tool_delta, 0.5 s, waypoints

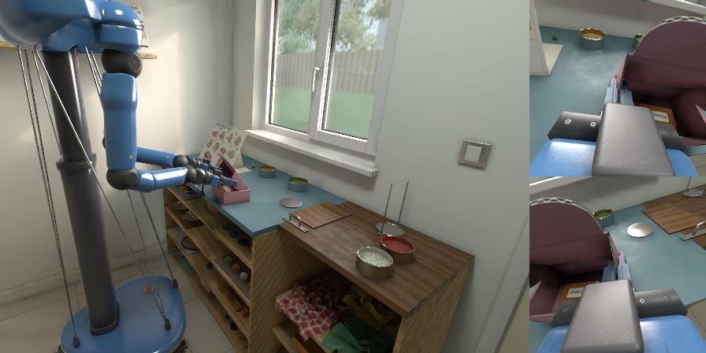R -123 485 1269, 87 28 41, 42 0 -91, 7. L -207 488 1447, 87 28 41, 43 0 -90, 7. Base. Camera 1416, 2 33 94, 100 -5 0

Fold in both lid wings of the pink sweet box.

R493501499502507497501 L493500499498507503501 B500500500
